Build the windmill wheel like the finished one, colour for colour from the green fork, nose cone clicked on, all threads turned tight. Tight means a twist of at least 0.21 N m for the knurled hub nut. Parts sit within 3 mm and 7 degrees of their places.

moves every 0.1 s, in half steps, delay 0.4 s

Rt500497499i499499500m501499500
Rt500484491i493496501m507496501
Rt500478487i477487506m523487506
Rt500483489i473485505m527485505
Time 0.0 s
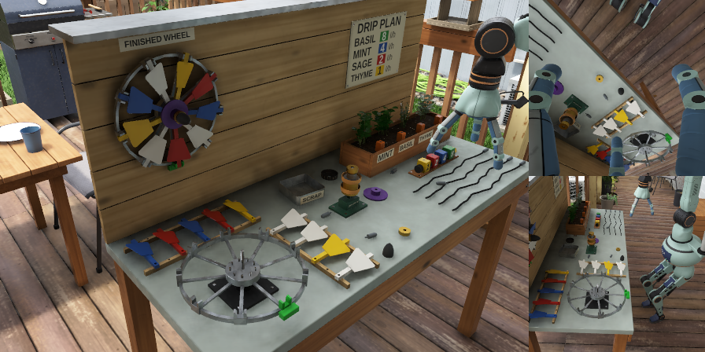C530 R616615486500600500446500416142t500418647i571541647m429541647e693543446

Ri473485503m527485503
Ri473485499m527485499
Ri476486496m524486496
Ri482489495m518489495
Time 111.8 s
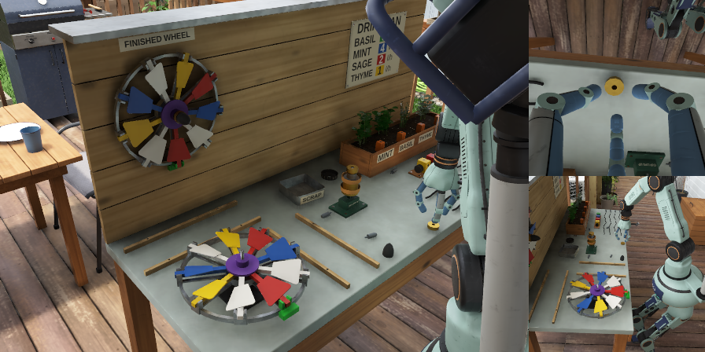C530 R618677512500600500404500473046t500469646i527515646m473515646e595557451

hold
R500502500
R500506500
R500514498
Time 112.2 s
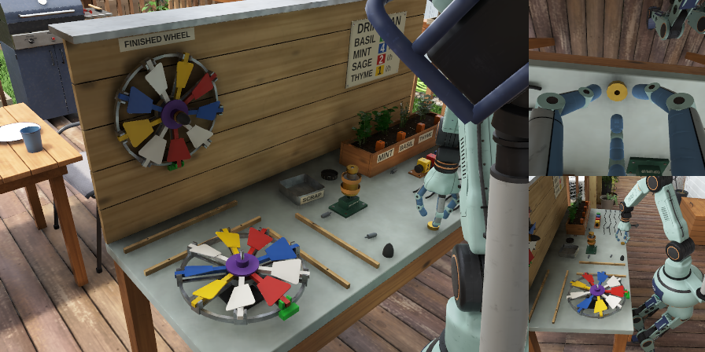C530 R618679512500600500404500473046t500469646i527515646m473515646e596558452

R501522498
R502526500
R500524500
R498516500
R500508500
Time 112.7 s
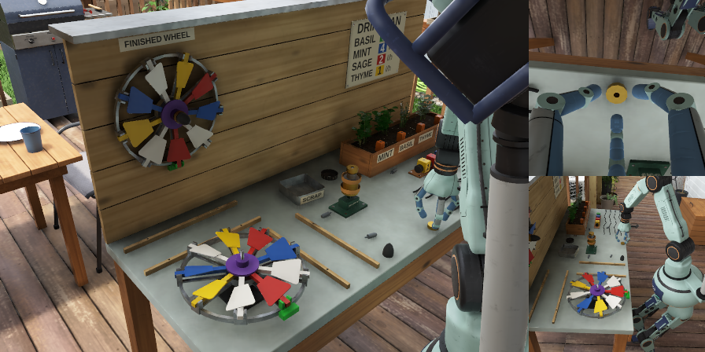C530 R618682512500600500404500473046t500469646i527515646m473515646e596559454

hold
hold
hold
Rt500505500i497498500m504498500
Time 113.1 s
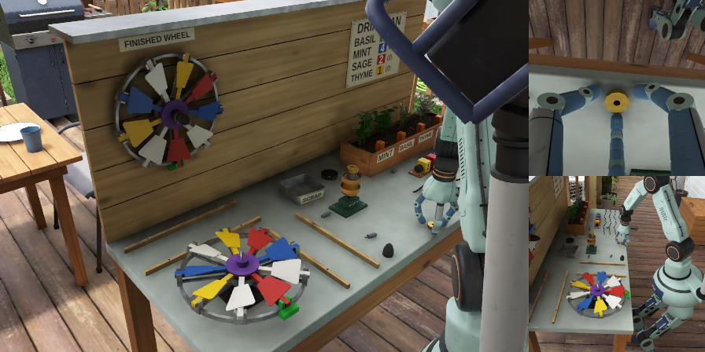C530 R618686512500600500404500473046t500469646i527515646m473515646e596560456

hold
Rt500505500i497498500m504498500
Rt500505500i497498500m504498500
Rt500505500i497498500m504498500
Rt500505500i497498500m504498500
Rt500505500i497498500m504498500
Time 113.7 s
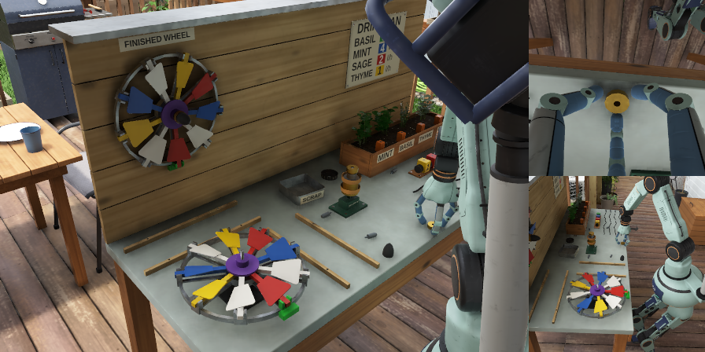C530 R618686512500600500404500473038t500474646i524514646m477513646e596560456

Rt500502500i497499501m504497500
Ri500501501m501499500
Rt500506497i493497497m507495496
R500502500t500512495i487492493m514492493
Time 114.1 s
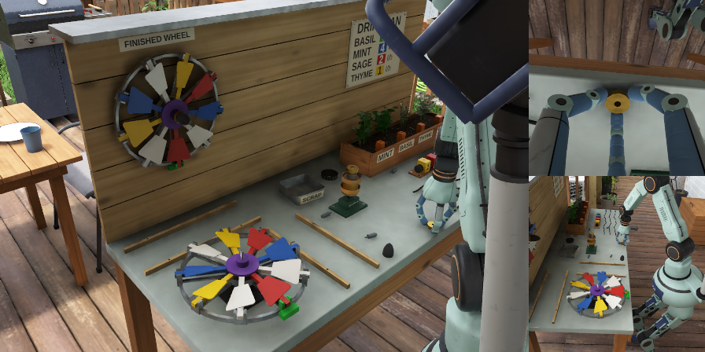C530 R618686512500600500404500473029t500479647i521512646m480512647e596560456

Rt500515493i483490490m518489490
hold
Rt500509496i489493495m512493494
Ri490493495
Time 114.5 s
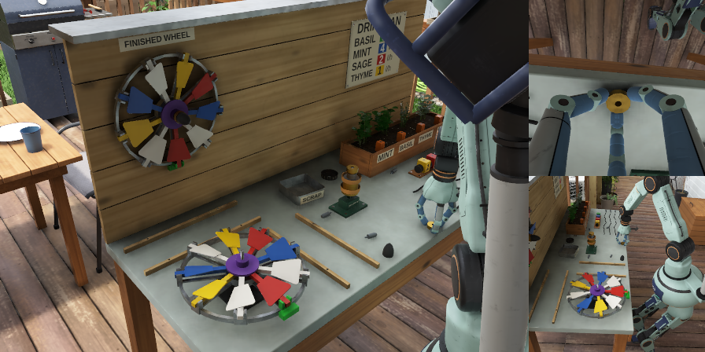C530 R618686512500600500404500473026t500480646i520511646m482511646e596560456

hold
hold
R500494500
R498482500
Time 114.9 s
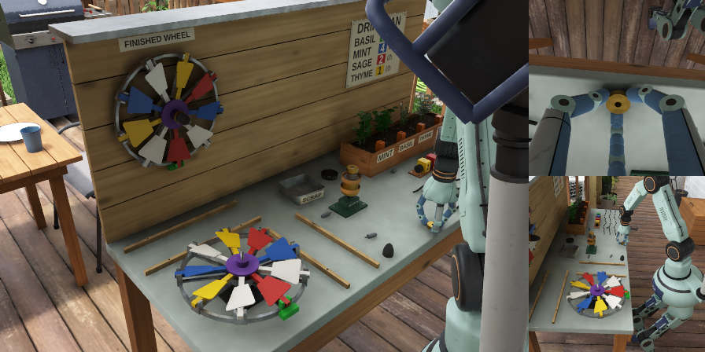C530 R618686512500600500404500473026t500481646i519511646m482511646e596560456

R493456498500498500500
R484430494500492500500
R458406479500478502500t500510496i488493495m513493494
R428394466500464500500t500511495i487492494m515492493
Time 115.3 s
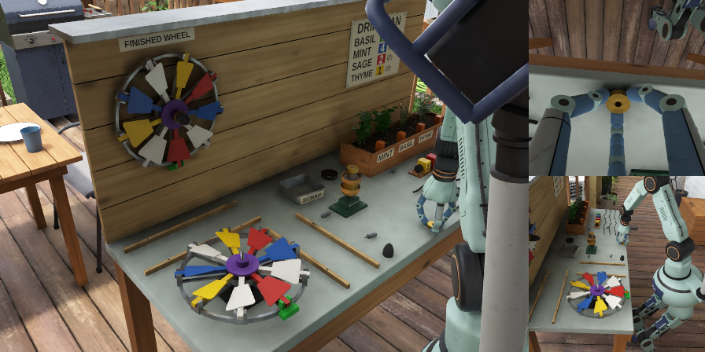C530 R618684512500600500404500473026t500481646i520511646m482511646e596560455

R400392453500452500500t500513494i485491492m516490491
R382398447498444500500i484490492m517490491
R375416442498440500500
R374440440498440500500
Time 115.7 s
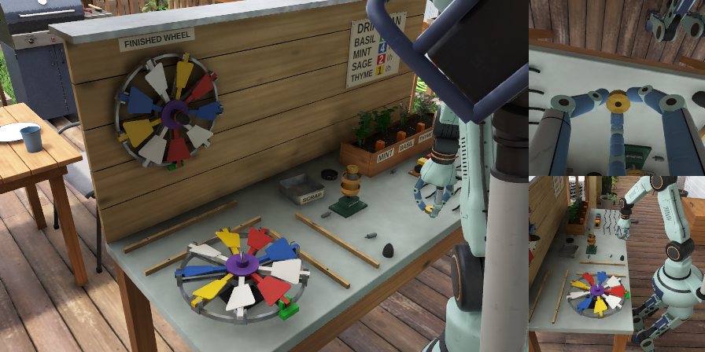C530 R609665508500600501409501458026t500481646i520511646m482511646e590551440

R375468442499438502500
R375488442499438502500
R374498440499438502500
R372500441499438502500
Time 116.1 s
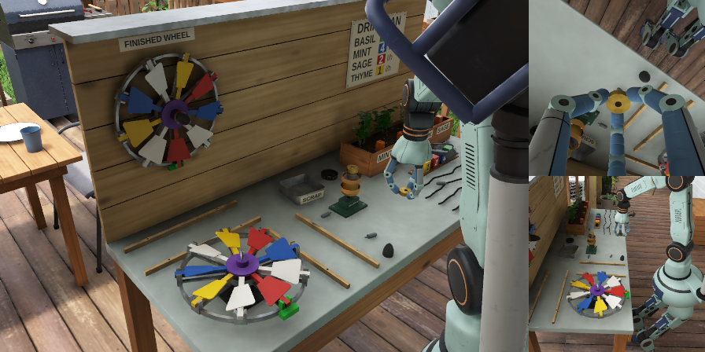C530 R583647496501600501434502425025t500481646i520511646m482511646e584545418

R370502441499438502500
R373502443499440502500
R373500443499438502500
R372500441499438502500
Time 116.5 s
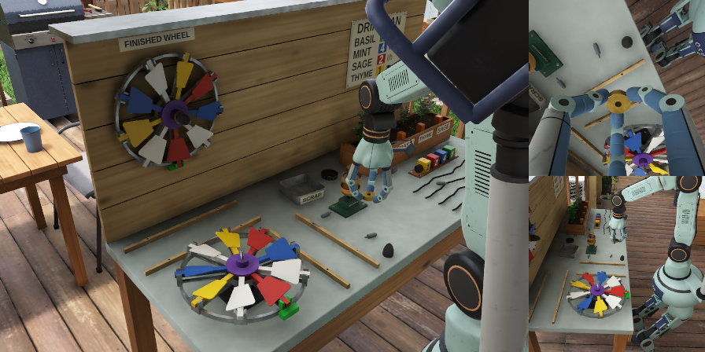C530 R552646482501600501480501402025t500481646i520511646m482511646e585544411

R372502441498438500500
R370504441498438500500
R373506443499440502500
R375510442499440502500
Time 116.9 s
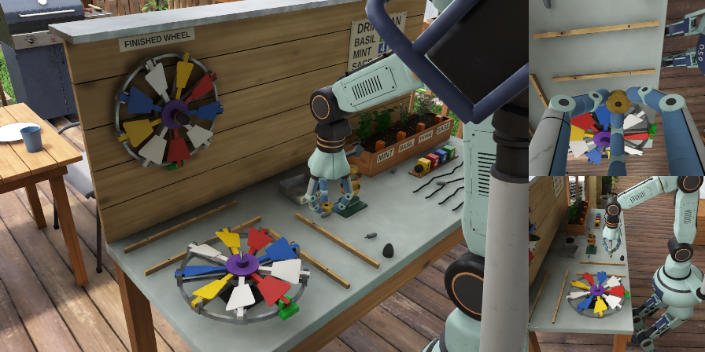C530 R528645471501600501520501402025t500481646i520511646m482511646e582545413

R386528448499446502500
R403544456499454502500
R436540473499470502500
R465528484499484502500
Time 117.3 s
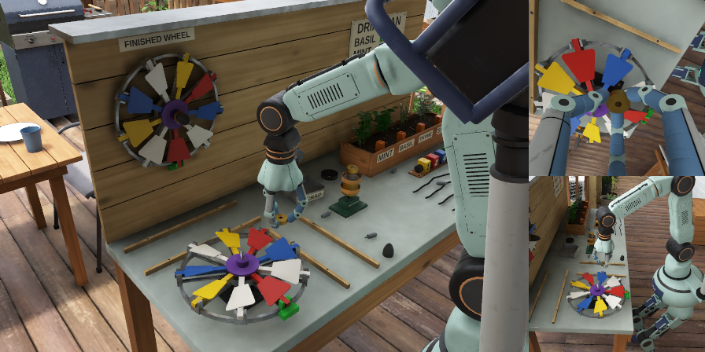C530 R501646459501600501561500421025t500481646i520511646m482511646e570549419

R486516493499492502500
Rt500509496i489494495m511492495
hold
hold
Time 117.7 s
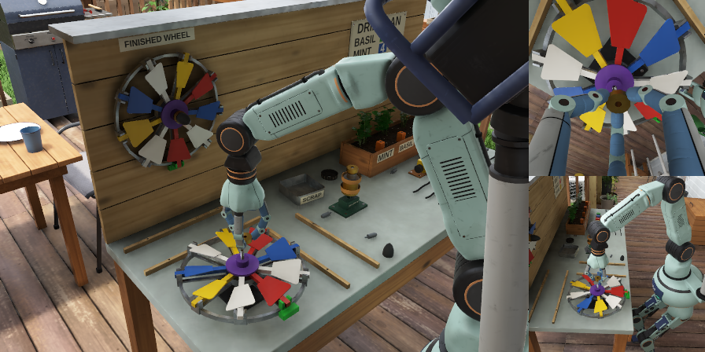C530 R487654452500600501578500437025t500481646i520511646m482511646e559554421

Rm512493494
R502502500502500501500
R502504500
R501508498502500501500
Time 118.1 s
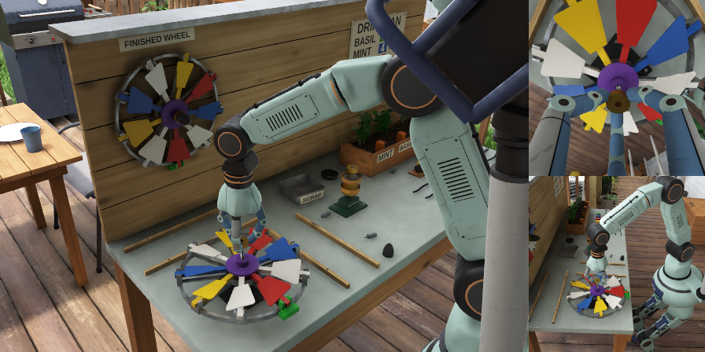C530 R486655452500600500579500438026t500481646i519511646m482511647e559554422

R500512498
R500512500
R500510500
R500510500
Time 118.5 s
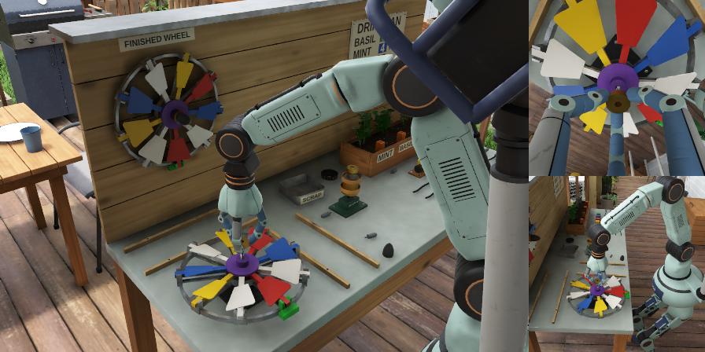C530 R486656452499600502579502438026t500481646i519511646m482511646e559554421

R500512500502500500500
R500512500
R500512500
R500512500
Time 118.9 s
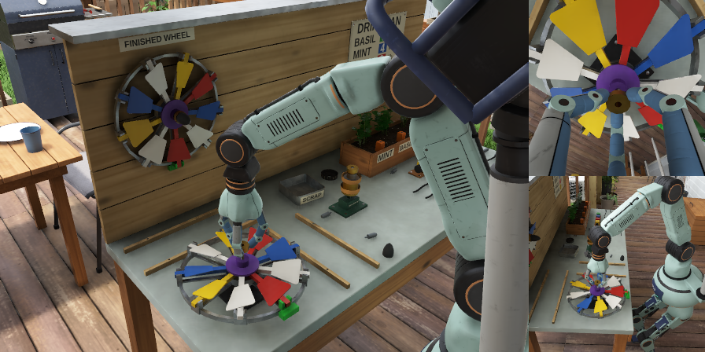C530 R486658451499600502579502438026t500481646i519511646m482511646e558554421

R500512500
R500510500
R500506502i490492495
R500502502
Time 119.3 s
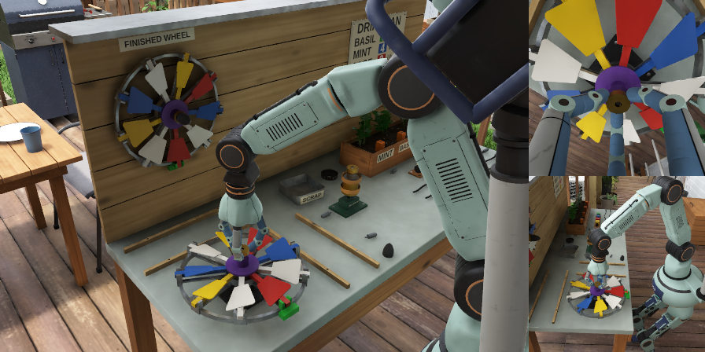C530 R486661451499600503579503438026t500481646i519511646m482511646e557555422

Rt500510496i488491494m514492493
Rt500512495i486490493m516491492
Rt500513494i485489492m518490491
hold
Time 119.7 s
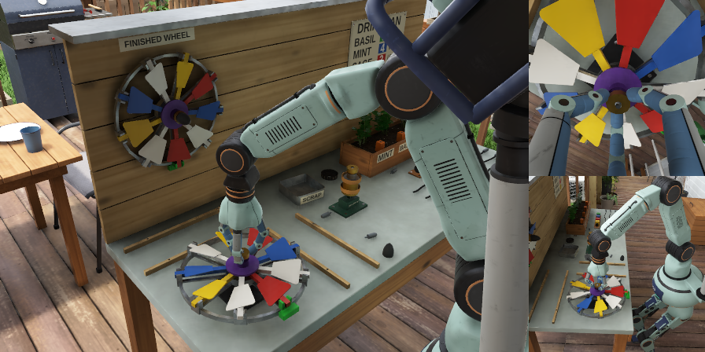C530 R486662451499600503579503438026t500481646i519511646m482511646e557555422

R500500502500510500500m517490491
R500500502500532500500
R500500502500558500500
R500500502500586500500
R502500501502604500500t500512495i485491493m516490492
R502500501502610500500
R502500500500610500500
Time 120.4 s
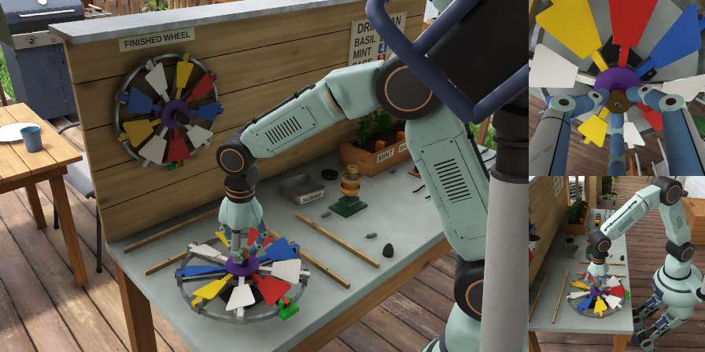C530 R486662451499600503563502422025t500481646i520510646m482511646e556555422

R502500500500612500500
R502500500500608500500
R502502500500610500500
R502502500500610500500t500513494i485492492m515490492
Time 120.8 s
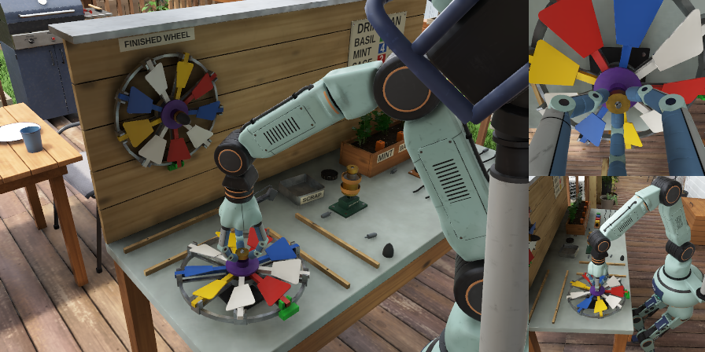C530 R486662452501600503498503400026t500481646i520510646m482511646e556556422

R500500498500610500500
R500500498500608500500
R500500498500608500500
R500500498500610500500
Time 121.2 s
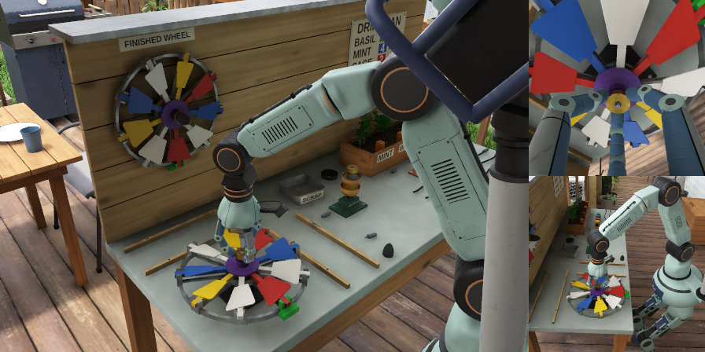C530 R487662452502600501425502434026t500481646i520510646m482511646e555556423

R500500498500610500500
R498500499500612500500
R498500499500610500500
R498500499500608500500
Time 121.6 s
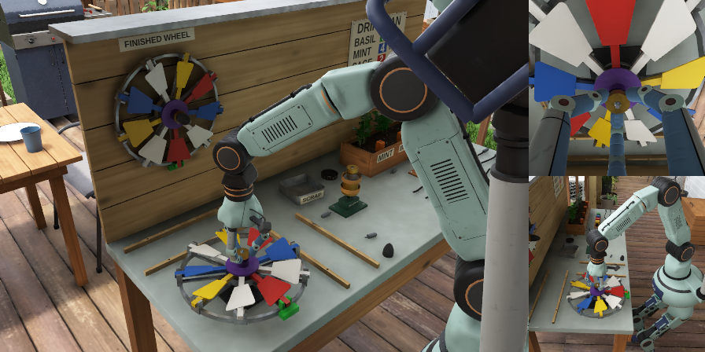C530 R487662451502600499400502508025t500480646i519510645m482510646e555556423

R498500499500608502500
R498500499500610502500
R496500499500610500500
R496500501500610500500
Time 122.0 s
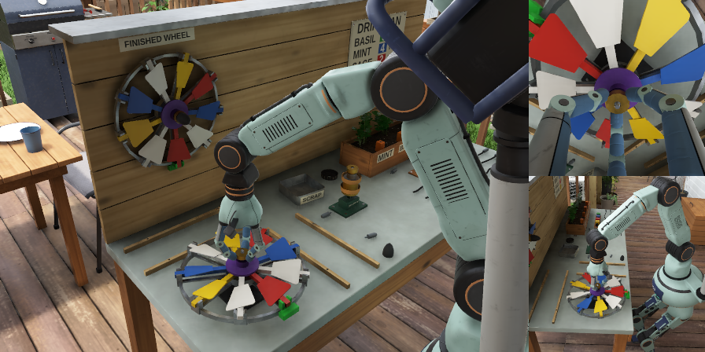C530 R487662451501600497439503579025t500480646i519510645m482510646e555556423

R496500501502610501500
R496500501502610501500
R496500501500610500500
R497500503500610500500
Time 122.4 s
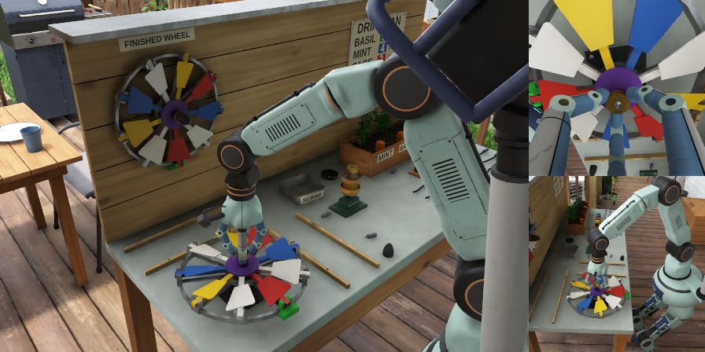C530 R487662451499600497516503599025t500480646i519510645m482510646e556556423

R499500502502610501500
R499500502502600501500
R499500502500576500500
R499500502500550500500
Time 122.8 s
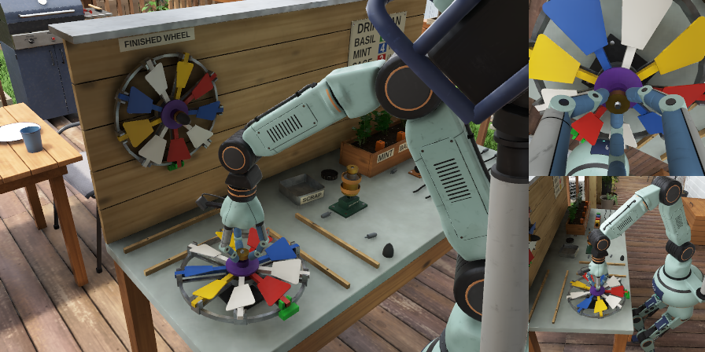C530 R487662451498600499588503547025t500481646i519510645m482511646e557555423

R499500502502524500500
hold
hold
Rt500510496i489493495m513492494
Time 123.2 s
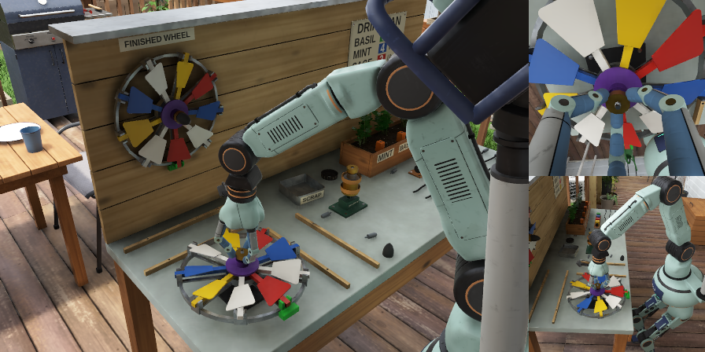C530 R486662451497600501600503493025t500481646i519510645m482511646e557555422

R499500502500494500500t500504498i496497498m505497498
R499502502500476500500t500499500i501500500m499500500
R500502502500452500500t500497500i502501500m498501500
R500500500500424500500t500495500i504502500m497503500
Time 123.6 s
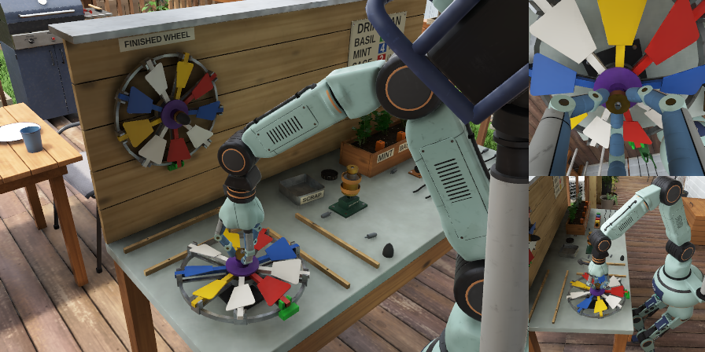C530 R486662451498600502599502487026t500481646i519511645m482511646e557555422

R500500500500402500500
R500500500500390500500i502501500m498502500
R500500500500388500500t500497500i500499500
R500500500500390498500i500500501
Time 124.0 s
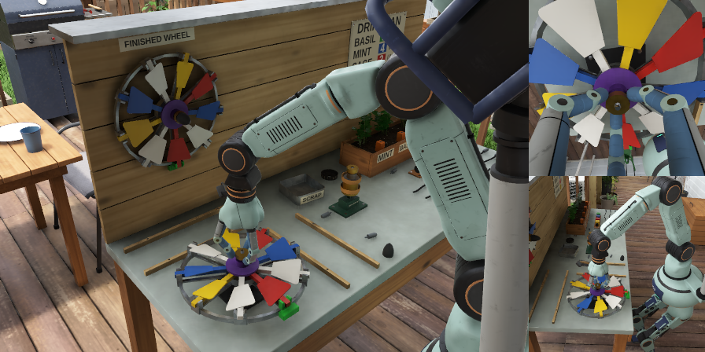C530 R486663451498600501598502520032t500477646i521512646m478512647e557555422

R502500500500390498500
R502500500500390500500
R500500500498388500500i500501500
R500500500500390500500
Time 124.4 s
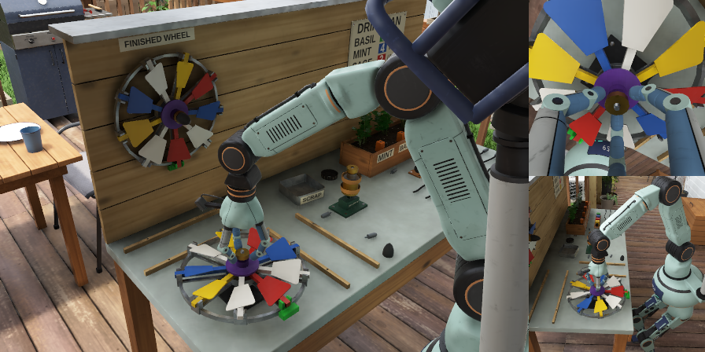C530 R486663451498600499551502586037t500473646i523513646m477514647e556555423

R500500500500390500500i501500500
R500500500500390500500
R500500500500388500500
R500500500500388500500
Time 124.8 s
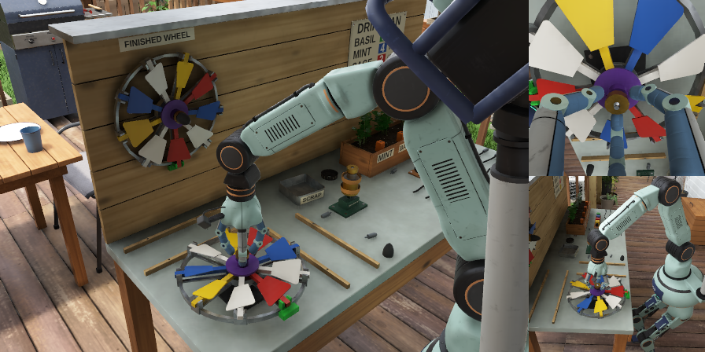C530 R487663451500600498463501593038t500473646i523514647m477514647e556556423

R500500500500390500500
R500500500500390500500
R500500500500390500500
R500500500500390500500
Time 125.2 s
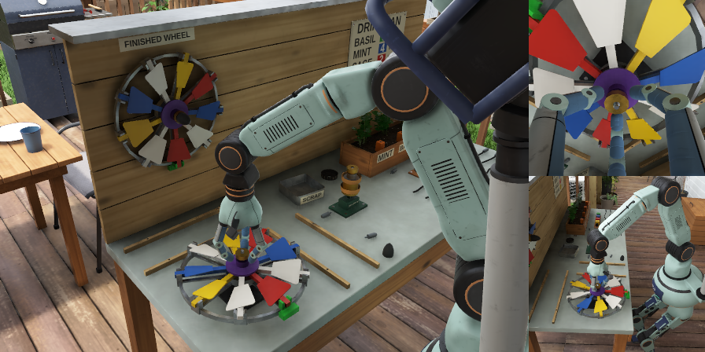C530 R487662451501600499410501544038t500473646i524513647m477514647e556556423

R500500502500388500500
R500500502500390500500
R500500500500392500500
R500500498498392500500
